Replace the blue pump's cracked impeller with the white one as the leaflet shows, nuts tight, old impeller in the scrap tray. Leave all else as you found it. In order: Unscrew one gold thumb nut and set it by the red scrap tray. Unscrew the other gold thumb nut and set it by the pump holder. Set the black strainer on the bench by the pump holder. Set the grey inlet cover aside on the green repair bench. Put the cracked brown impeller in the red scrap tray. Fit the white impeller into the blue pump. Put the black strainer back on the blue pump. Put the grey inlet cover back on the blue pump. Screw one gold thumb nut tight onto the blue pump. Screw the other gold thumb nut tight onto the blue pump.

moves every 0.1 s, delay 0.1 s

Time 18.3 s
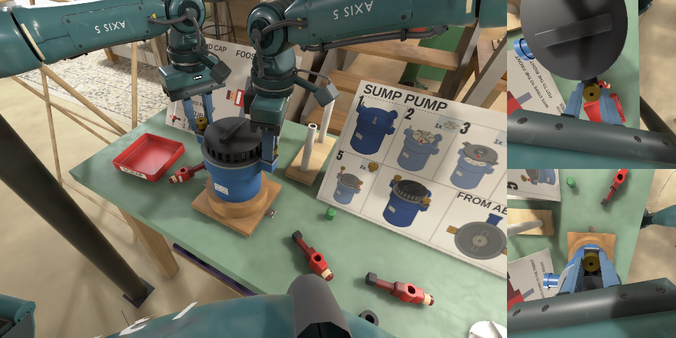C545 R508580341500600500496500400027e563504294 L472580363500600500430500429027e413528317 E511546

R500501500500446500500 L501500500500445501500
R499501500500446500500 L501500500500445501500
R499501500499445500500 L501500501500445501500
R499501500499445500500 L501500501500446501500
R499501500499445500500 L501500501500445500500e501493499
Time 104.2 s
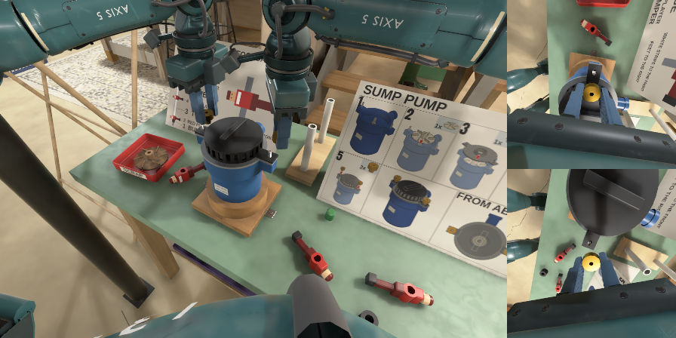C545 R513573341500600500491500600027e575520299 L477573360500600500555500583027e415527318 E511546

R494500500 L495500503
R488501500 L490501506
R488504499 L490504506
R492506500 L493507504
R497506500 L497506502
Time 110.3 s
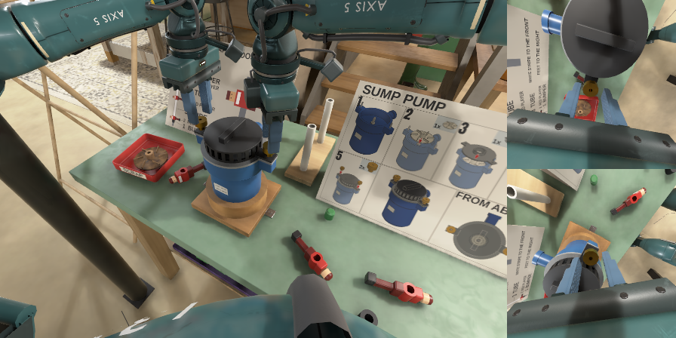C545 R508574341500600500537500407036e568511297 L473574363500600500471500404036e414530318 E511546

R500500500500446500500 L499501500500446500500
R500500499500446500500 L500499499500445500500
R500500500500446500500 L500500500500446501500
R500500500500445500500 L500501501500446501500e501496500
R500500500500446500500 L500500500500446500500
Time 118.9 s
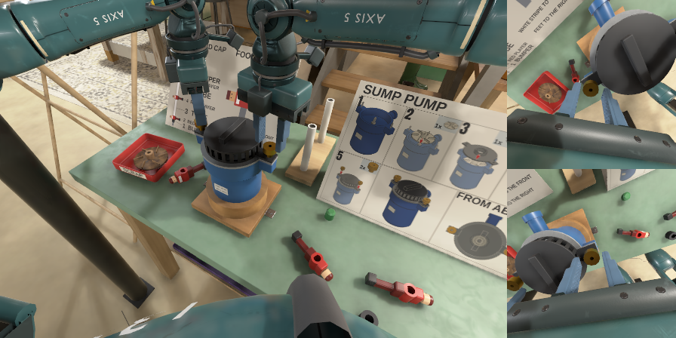C545 R508575341500600500589500455036e570517299 L473574363500600499542500409036e414529318 E511546

R500500500500446500500 L500500500501446501500
R500501499500446500500 L501500500500446500500
R500500500500446500500 L500500500500446500500
R500500500500446500500 L499500500500446501500
R500500500500446500500 L500500500500446501500
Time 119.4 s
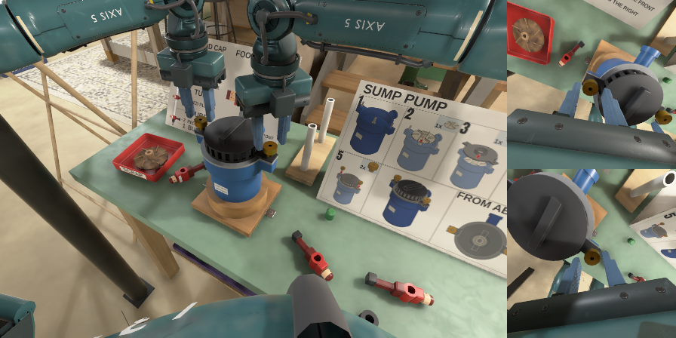C545 R508575341500600500584500554036e571520299 L472574363500600500599500490036e414527317 E511546

R500500500500446500500 L500500500500446500500
R500501500500448500500 L500501500500448500500e498495498
R500508500500461499500 L500507500500461501500
R500513500500474500496 L501513500500474501496
R499511500500479500500 L500512500500480500500
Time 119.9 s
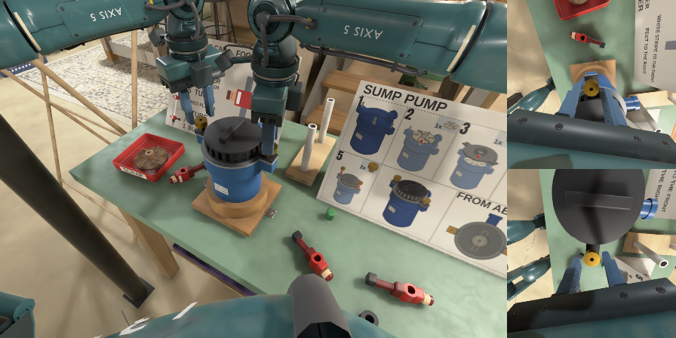C545 R508577341500600500512500599036e571524300 L473576363500600500572500570035e414527317 E511546

R500506500500486500468 L499506500500486500468
R500502500500513500500 L500502500500512500500
R500501500500541500500 L501501500500540500500
R500501500500553500500e498492499 L501501500500553499500
R500501499500554500500 L501501500500556499500
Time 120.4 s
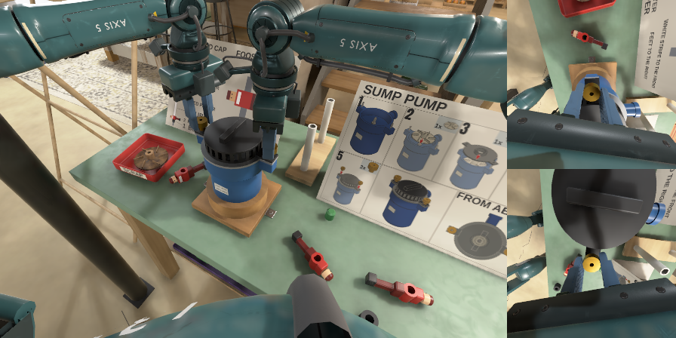C545 R508579341500600500535500594027e571524300 L472579363499600500585501552027e413528317 E511546

R500501499500555500500 L501501501500556499500
R500501499500555500500 L501501501500556499500
R500501499500555500500 L501501501500556499500
R500501498500555500500 L501500500500556499500
R499501498500554500500 L501500499500555499500e500499500
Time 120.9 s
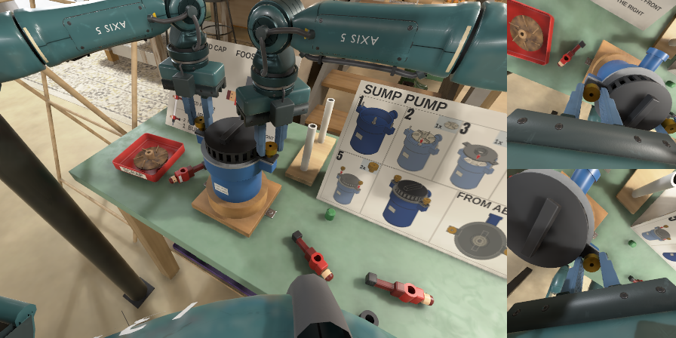C545 R508579341500600500599500516027e571521299 L472579363500600500587500452026e413530317 E511546

R499501498500554500500 L501500499499555499500
R499501500500556500500 L501500499499556499500
R499501501500556500500 L501500499499556499500
R499501501501554500500 L501500499499555499500
R500501500501554500500 L501500500499555499500
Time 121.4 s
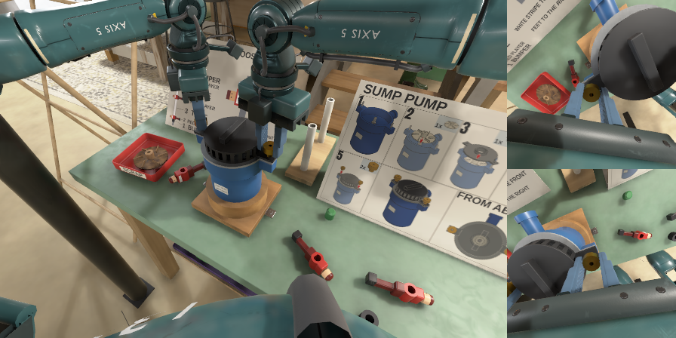C545 R508579341500600500563500423026e570517299 L472579363499600501502501400026e413531317 E511546

R500500500500555500500e497489497 L501500500499554499500
R500500500500551500500 L501500500499551499500
R500500500500532500500 L501500500499532500500
hold
hold
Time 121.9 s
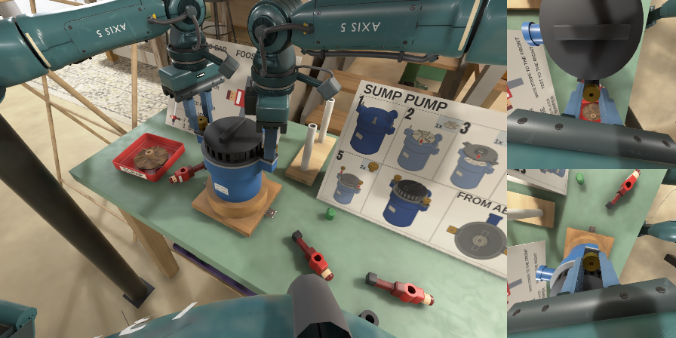C545 R508579341500600500489500401026e569513298 L472579363500600500429500429026e413532318 E511546

hold
R500492500500492500510 L501492500500492500510
R500485500500481500500 L501485500500481500500e502489500
R500483500501466500500 L501484500500466500500
R500485500501453501500 L500494498500453501500
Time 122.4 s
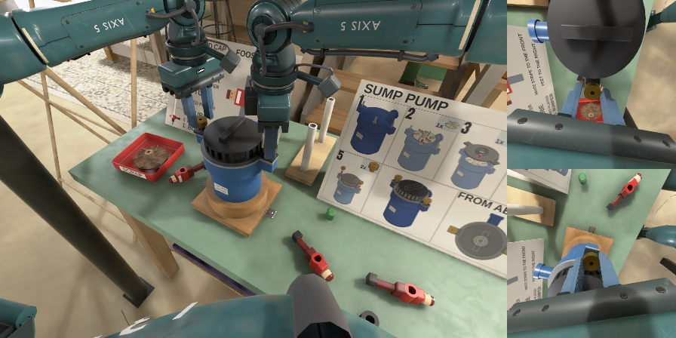C546 R508578340500600499510499400026e569514297 L473575363500600500445500417036e413529317 E511546

R500491500500448500500 L499500499500447501500
R500502500499447499500 L500501501500446500500
R500502500499446499500 L500501501500446500500
R499501499500445500500 L499500500500445500500
R500501500500446500500 L500499500500446500500e501495500
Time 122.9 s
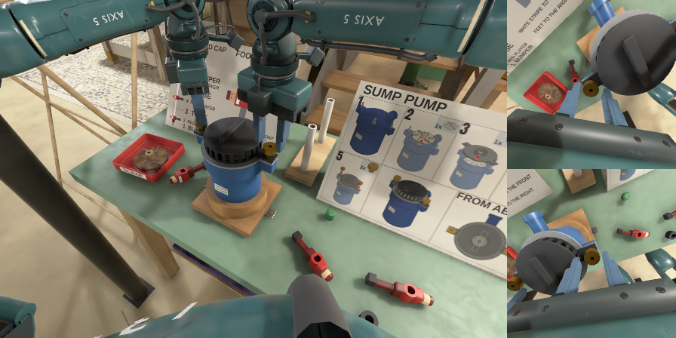C545 R508575341500600500589500455036e570517299 L473575363500600500542500409036e414529317 E511546

R500501500500446500500 L500500500500446501500
R500500500500445500500 L500500500500446501500
R500501499500446500500 L500500499500446501500
R500501500500446500500 L500500500501445500500
R500500500500446500500 L500500500501446500500
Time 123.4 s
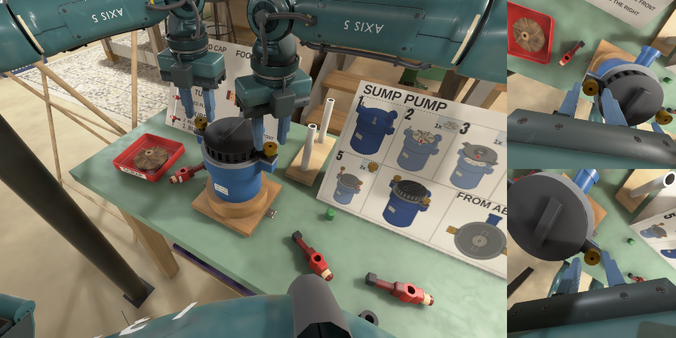C545 R508575341500600500584500554036e571521300 L473575363500600500599500489036e413527317 E511546

R500500500500446500500 L499500500500446501500
R500501500500448500500 L500501500500449501500e502494500
R500507500500460500500 L501507500500461500500
R500513500500474499496 L500513500500474500496
R500512500500480499500 L499512500500479500500
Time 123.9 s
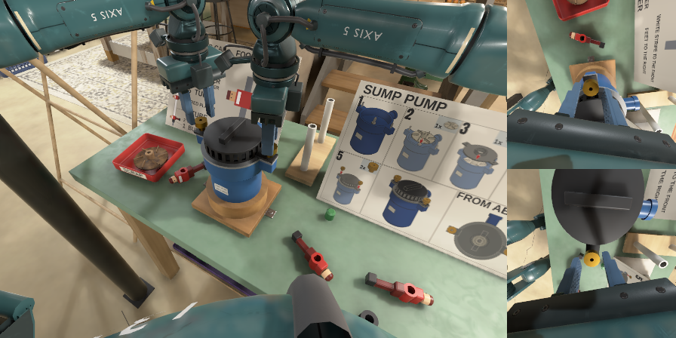C545 R508577341500600500512500599036e571525300 L473577363500600500572500570036e413526317 E511546

R500506500500486500468 L500506500500486500464
R500501500500513501500 L500501499500513500500
R500500500500541500500 L500500500500540500500
R500500500500553500500 L500500500500552500500
R500500499500555500500e499493499 L500500501500555499500
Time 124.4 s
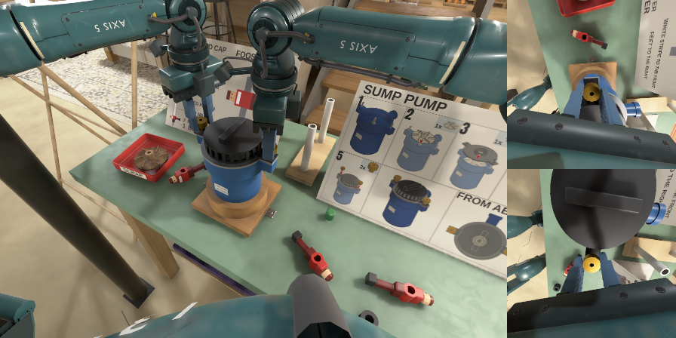C545 R508579341500600500535500594027e571525300 L472579363500600500585500552027e413528317 E511546

R500500499500555500500 L501500501499556499500
R500500499500554500500 L501500501500556499500
R500500499500555500500 L501500501500555499500
R499500499500555500500 L502500501500556499500e502499501
R499500498500554500500 L502500501500556499500
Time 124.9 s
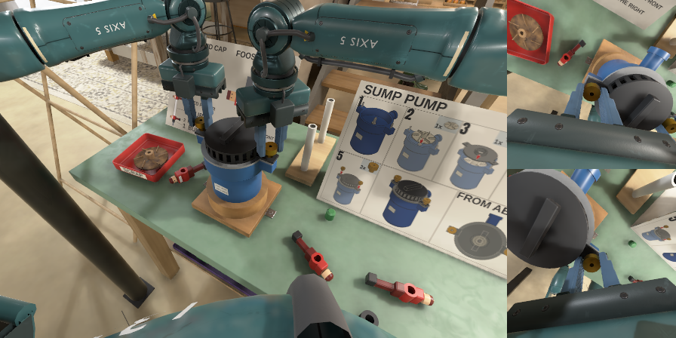C545 R508579341500600500599500516026e571522300 L472579363499600500588500452026e413529317 E511546

R499500499500554500500 L502500501500555499500
R499500500500555501500 L503500500500556499500
R499500500501555500500e498491498 L503500500499556498500
R499500500501555500500 L503500500499555498500
R499500500500555501500 L503500500499555499500
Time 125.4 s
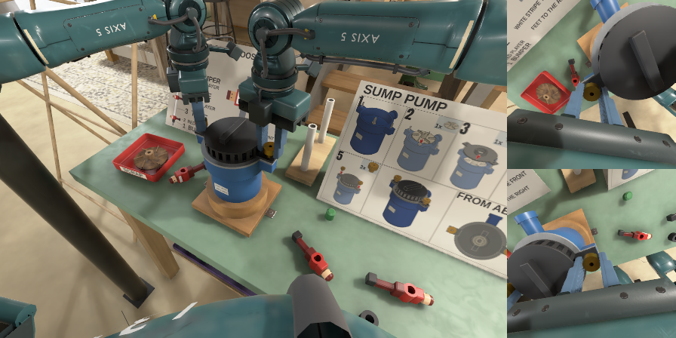C545 R508580341500600500563500423026e570518299 L472579363499600501502501400026e413530317 E511546

R499500500500555501500 L503500499499556499500
R499500500501550500500 L503499499499552499500
R499500500501531500500 L503499499498532499500
L503499499498511499500
hold
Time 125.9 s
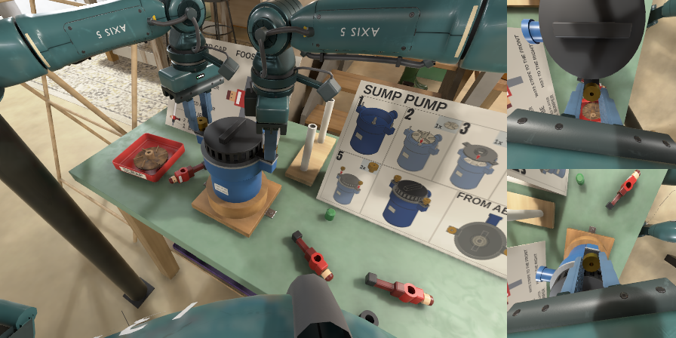C545 R508580341500600500489500401026e569516298 L472579363500600500430500429026e413532317 E511546

hold
R499491500500492501510 L502491499500493500510
R499484500500481501500 L502484499500482500500e501489499
R501487500501466500500 L501486499499466500500
R500496500501452500500 L500496500499453500500
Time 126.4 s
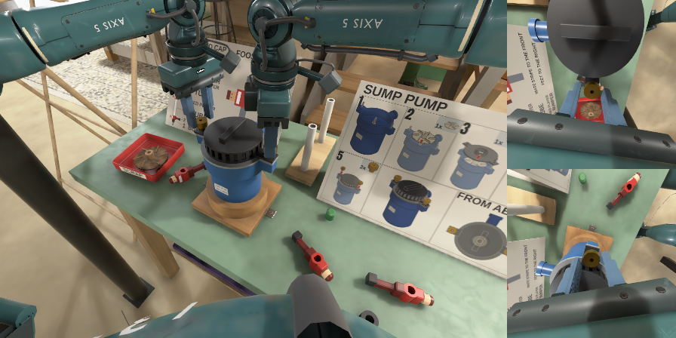C545 R508575341499600500509500400036e570515298 L472575363500600501445501417036e413529317 E511546

R500501501500446499500 L500500501500447500500
R500501500500446499500 L500500500500446501500
R500500500500446500500 L500500499500446501500
R500500500500446500500 L500500500500445500500
R500500500500446500500 L500500500501446500500e499495499
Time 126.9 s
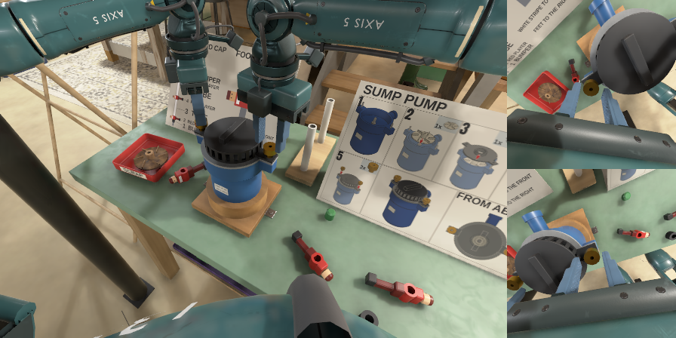C545 R508575341500600500589500455036e570519299 L473575363500600500541500409036e414528317 E511546

R500500500500446500500 L500500500501446501500
R500500500500446500500 L500500500500446501500
R500500500500446500500 L500500500500446500500
R500501500500446500500 L500500500500446500500
R500500500500446499500 L500500500500446500500
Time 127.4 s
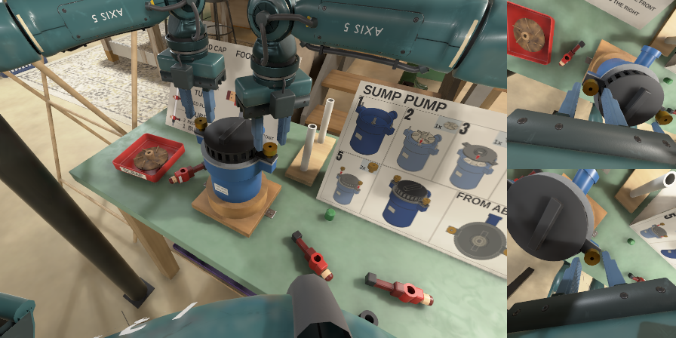C545 R508575341500600500584500554036e571523300 L472575363500600500599500489036e413527317 E511546

R500500500500446499500 L500500500500446501500e500496499
R499501500500448500500 L500502500500448501500
R500508500499460500500 L500508500500460500500
R500514500499474500496 L500513500500474500496
R500511500500480500500 L500511500500480500500
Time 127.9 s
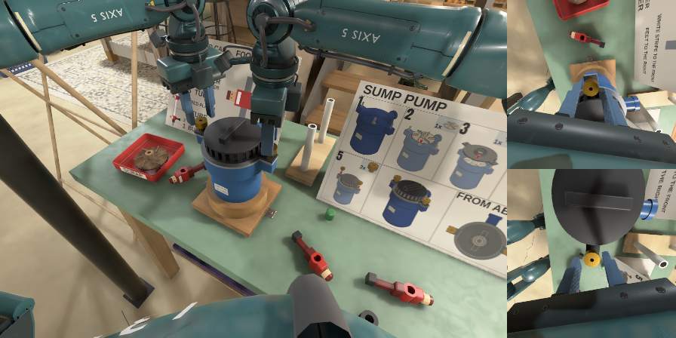C545 R508577341500600500512500599036e571526301 L472577363500600500571500570036e413527317 E511546

R500505500500486500465 L500505500500486500465
R500501500500513500500 L500501500500513500500
R500501500500541500500e500495499 L500501500500541500500
R500501500500553500500 L500501500500553500500
R500501500500554500500 L501501501500555500500e502500501
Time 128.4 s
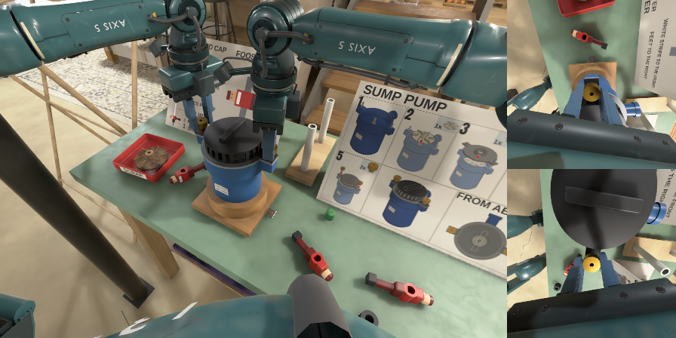C545 R508579341500600500536500593026e571525300 L472579363500600500586500551027e413528317 E511546

R500501499501554500500 L501501501500554499500
R500501499501555500500 L501501501500555499500
R499501499500554500500 L501501501500555499500
R499501499500555500500 L501501500500555499500
R499501499500554500500 L501501500500554499500
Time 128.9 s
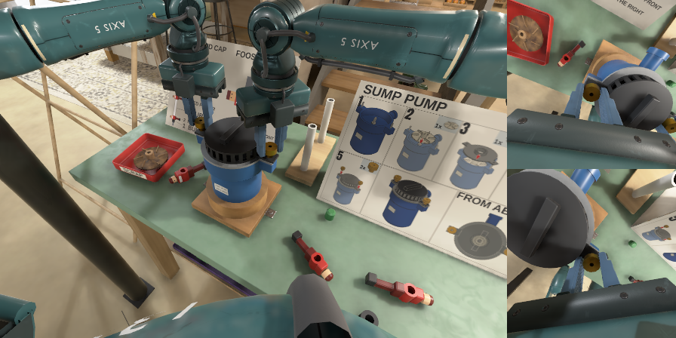C545 R508579341500600500599500516026e571523300 L472579363500600500587500451026e413529317 E511546

R499501499500554500500 L501501500499555499500e500501500
R499500500500555500500e498491498 L501500500499556499500
R499500500500555500500 L501500500499556499500
R499500500500555500500 L501500500499555499500
R499500500501555500500 L501500500499554499500
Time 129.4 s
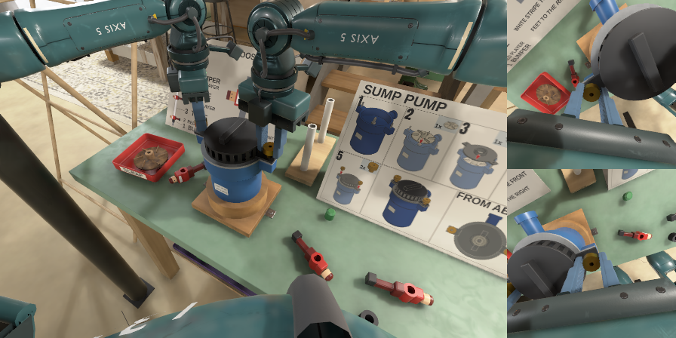C545 R508579341500600500564500423026e570519299 L472579363499600500501500400026e413530317 E511546

R499500500501555500500 L501500500499554499500
R499500500500550501500 L501500500499551499500
R499500500500531501500 L501500500499532499500
hold
R499500500501502500500
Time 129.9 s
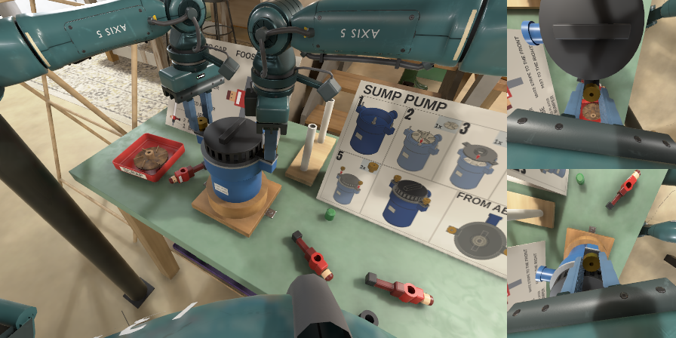C545 R508580341500600500489500401026e569517299 L472579363500600500429500429026e413531317 E511546

hold
hold
R499492500500491500510 L501492500500492500510e502491500
R499485500500480500500 L501485500500481500500e501489499
R499483500501465501500 L501486499500466500500
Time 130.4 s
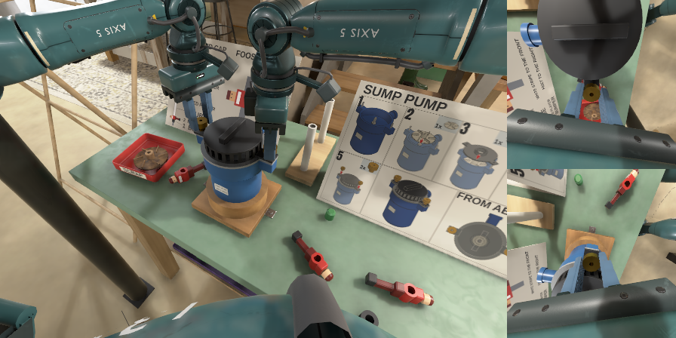C545 R508578341500600499497499400031e569516298 L472577363500600501436500424035e413528317 E511546

R501495500500453500500 L500496499499453500500
R501501501499447500500 L499500501499446500500
R500501501500446500500 L499501501500445501500
R500500500500446500500 L500500500500446501500
R500500500500446500500 L500500499500446500500
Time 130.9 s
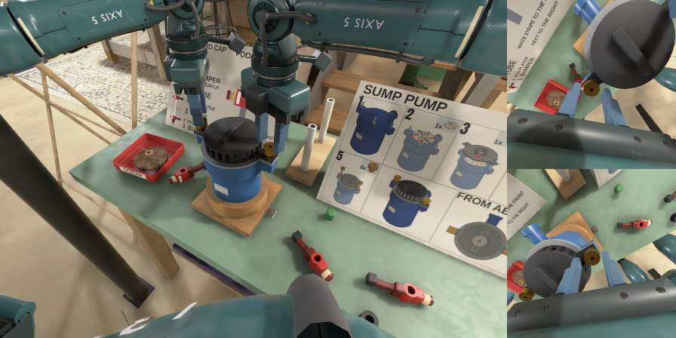C545 R508575341500600500578500437036e570519299 L472575363500600500522500402036e414528317 E511546

R500501500500446500500 L500500500500446500500e498495498
R499500500500446500500 L500500500500446501500
R500500500500446500500 L500499500501446501500
R500500500500446500500 L500500500501446501500
R500500500500446500500 L500501500500446500500
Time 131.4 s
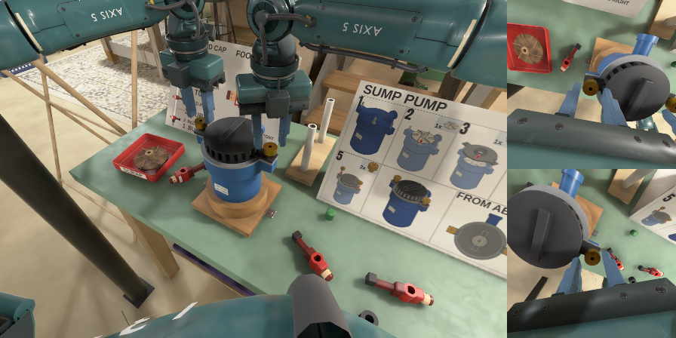C545 R508575341500600500589500545036e571522300 L472575363500600500598500480036e413526317 E511546

R500500500500446500500 L500500500500446500500
R500500500500446500500 L500500500500446501500e501493499
R500502499500448500500 L500501500500448501500
R500508499500461500500 L500507500500461500500
R500513500500474500496 L500513500500474500496
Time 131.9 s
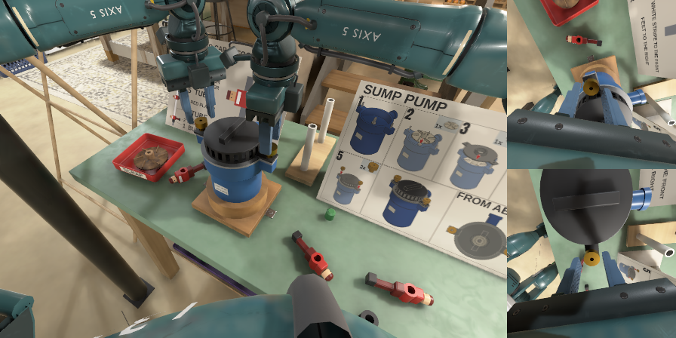C545 R508576341500600500522500598036e571526300 L473575363500600500578500563036e413525317 E511546

R500511501500480500500 L499512500500480500500
R500505501500486500466 L500506500500486500468
R500501500500512500500 L500501500500512500500
R500501500500540500500 L501500500500541500500
R500501500500553500500 L501500500500553500500
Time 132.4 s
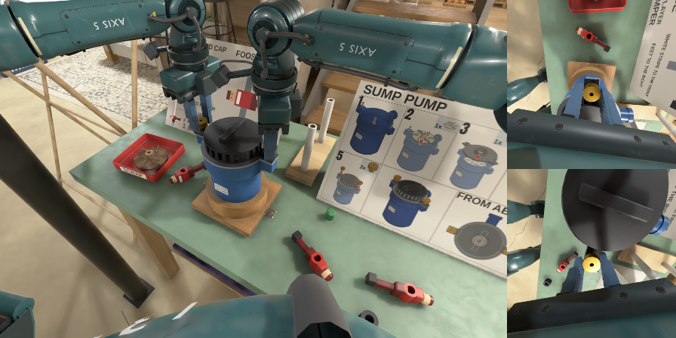C545 R508580341500600500515500599026e571527301 L472579363500600500573500568027e413526317 E511546

R500501500500555500500e499493499 L501500500500555499500
R500501499500555500500 L501500500500555499500
R500500499500555500500 L501500500500555499500
R500500499500555500500 L501500500500555499500
R499500499500554500500 L501500500499555499500e500501500
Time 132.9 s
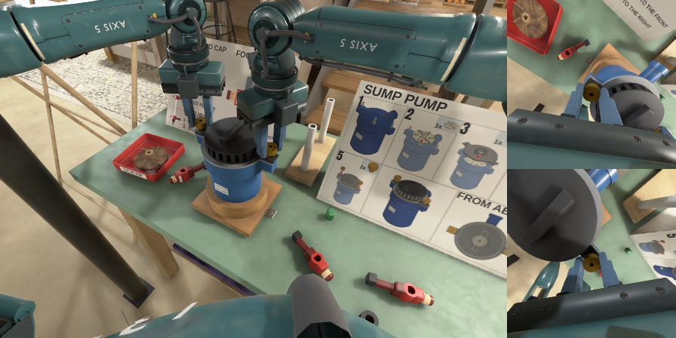C545 R508579341500600500593500536026e571524300 L472579363500600500596500471027e413528317 E511546

R499500499500554500500 L501500499499555499500
R499500499500554500500 L501500499500554499500
R499500500501555500500 L501500499500555499500
R499500501501556500500 L501500499499556499500
R499500501500555500500 L501500499499555499500
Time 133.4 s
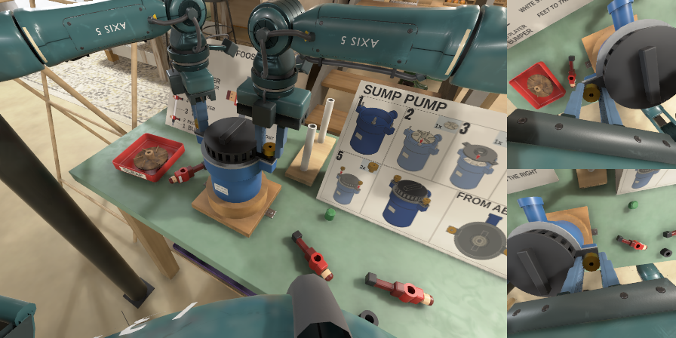C545 R508580341500600500578500438026e571521300 L472579363500600501523501403026e413530317 E511546

R499500500500555500500 L501500499499555499500e500500500
R499500500500554500500 L501500500499555499500
R499500500501551500500 L501500500499551500500
R499500500501531500500 L501500500499532500500
R499500500500511500500
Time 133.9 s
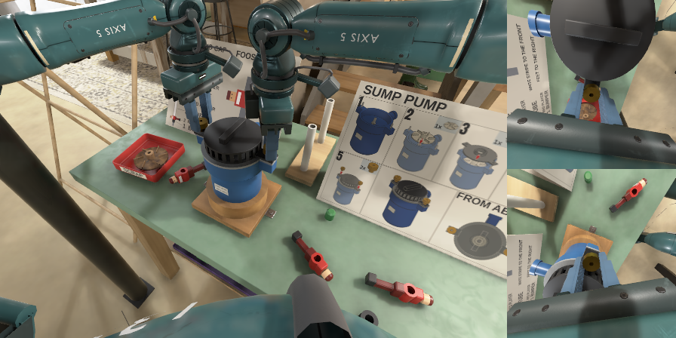C545 R508580341500600500492500400026e570518299 L472580363500600501432500426026e413531317 E511546

hold
hold
R499492500500491500510 L501491500499492500510
R499484500500480500500 L501484500499481500500
R500486500500465500500 L501484500500465500500
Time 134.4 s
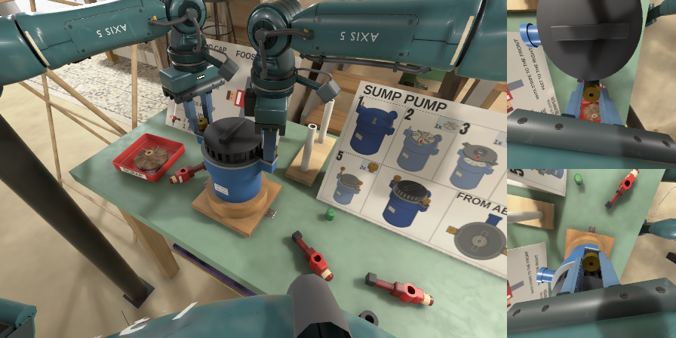C545 R508578341500600500497500400035e570517298 L473578363500600500435500424033e413529317 E511546

R501496500500453500500 L500496499500452501500
R501501501500447500500 L499501501500447501500e500495499
R500501500500446500500 L499500500500446500500
R500500499500446500500 L500499499500446500500
R500500500500446500500 L500500500500446501500
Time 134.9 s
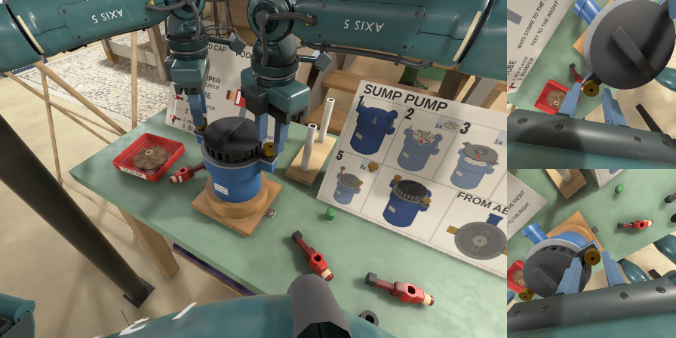C545 R508575341500600500578500437036e571520299 L473575363500600500522500402036e413527317 E511546

R500500500500446500500 L500501501500446501500
R500500500500446500500 L500500500501446501500
R500500500500446500500 L499500500501446500500e499495499
R500500500500446500500 L499500500500446500500
R500500500500446500500 L500500500500446500500
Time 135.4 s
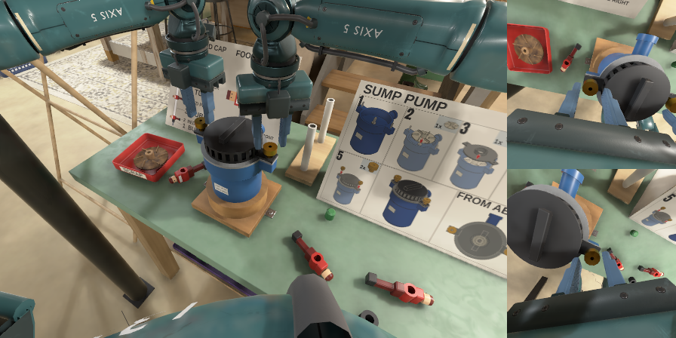C545 R508575341500600500594500535036e571523300 L472575363500600500595500469036e413525317 E511546

R500501500500446500500 L501500500500446501500
R500501500500446500500 L500500500500446501500
R500501500500448500500 L500501500500448500500
R500507500500461500500 L500508500500461500500e499498499
R500513500500474500496 L500513500500474500496
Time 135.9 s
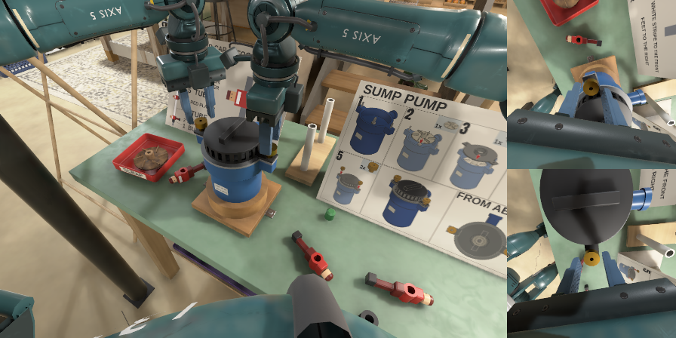C545 R508576341500600500522500598036e571526301 L473575363500600500578500563036e413525317 E511546

R500511500500480500500 L500511500500480501500
R500505500500487500467 L500506500500486500466
R500502500500512500500 L500502499500512500500
R500501500500540500500 L500501500500541500500
R500501500500553500500e499492499 L500501500500553500500
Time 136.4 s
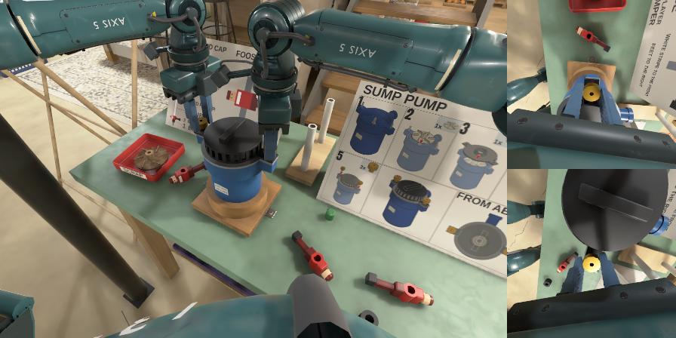C545 R508580341500600500515500599027e571528301 L472579363500600500573500568027e413526317 E511546

R500501500500555500500 L501501500499555499500
R500501500500556500500 L501501500499556499500
R500501499500555500500 L501501500500555499500
R500501499500555500500 L501501501500555499500e500500500
R499501499500554500500 L501501500500555499500
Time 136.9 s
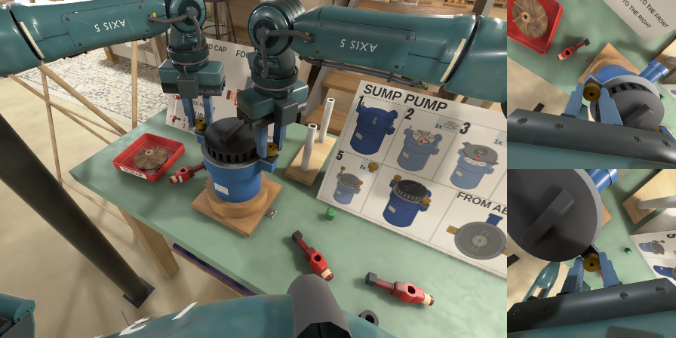C545 R508579341500600500593500536027e571524300 L472579363500600500596500471026e413527317 E511546

R499501499500554500500 L501501500500555499500
R499501499500555500500 L501500500500555499500
R499501500500556500500 L501500499499556499500
R499501500500555500500 L501500499499556499500
R499501500500554500500 L501500499499555499500
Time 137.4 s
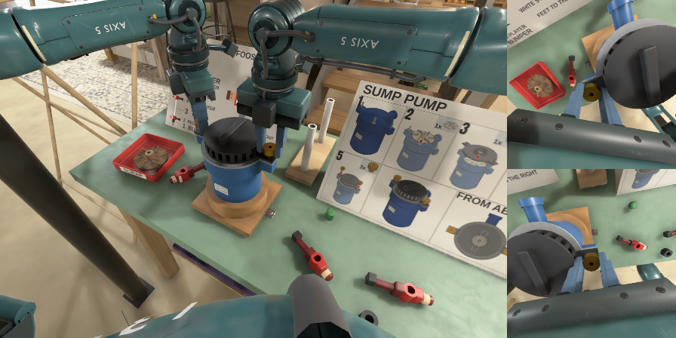C545 R508580341500600500578500437026e571522300 L472579363499600500522500402026e413529317 E511546

R499501500500554500500 L501500499499554499500
R499501500500555500500 L501500499499555499500e500500500
R499501500501551500500 L501500499499551499500
R499501500500532500500 L501500499499532500500
R499501500500511500500 L501500500499511500500
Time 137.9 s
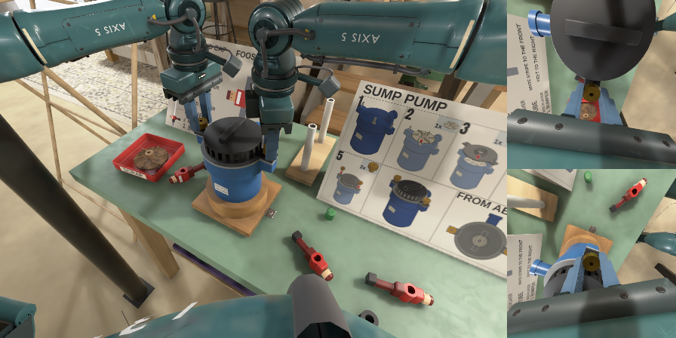C545 R508580341500600500492500400026e570519299 L472579363500600501433500426026e413530317 E511546

hold
hold
R499501500500499500510 L501500500500501500510
hold
hold
